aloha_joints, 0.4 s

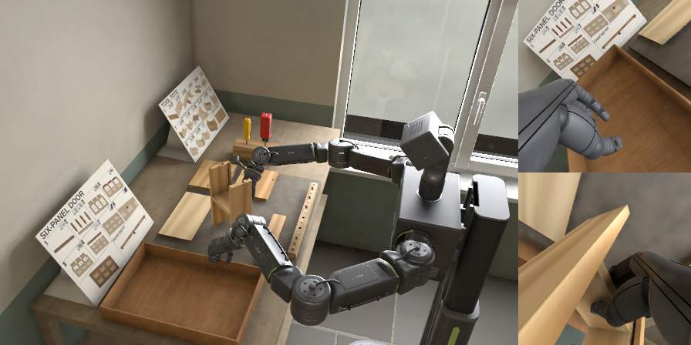R joints 77 30 -78 55 -55 60 -67, 678 -82 975, 23 97 0, -1 0 -100, 9, tips 13 29 104, 19 51 105, 6 51 105, -9 36 47, -18 35 42. L joints 90 46 -88 95 61 -69 53, 617 202 983, -1 1 -100, -100 0 1, 14, tips 13 -21 104, 13 -58 106, 5 -36 63, -9 -34 56, -18 -33 50. Torso joints 688. Base. Camera 202 1259 2134, 22 -78 -58, -96 -28 2
[1.573, 0.811, -1.531, 1.659, 1.068, -1.201, 0.932, 0.17, 0.013, -0.021, 0.104, 0.013, -0.058, 0.106, 0.005, -0.036, 0.063, -0.009, -0.034, 0.056, -0.018, -0.033, 0.050, 1.343, 0.527, -1.354, 0.954, -0.957, 1.053, -1.172, 0.11, 0.013, 0.029, 0.104, 0.019, 0.051, 0.105, 0.006, 0.051, 0.105, -0.009, 0.036, 0.047, -0.018, 0.035, 0.042, 0.688, 0.000, 0.000, 0.000]

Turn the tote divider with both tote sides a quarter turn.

[1.573, 0.811, -1.531, 1.660, 1.068, -1.201, 0.933, 0.17, 0.013, -0.021, 0.104, 0.013, -0.058, 0.106, 0.005, -0.036, 0.063, -0.009, -0.034, 0.055, -0.018, -0.033, 0.050, 1.311, 0.517, -1.351, 0.935, -0.959, 1.038, -1.204, 0.00, 0.020, 0.074, 0.070, 0.015, 0.025, 0.091, 0.003, 0.024, 0.088, -0.008, 0.035, 0.047, -0.018, 0.035, 0.042, 0.689, 0.000, 0.000, 0.000]
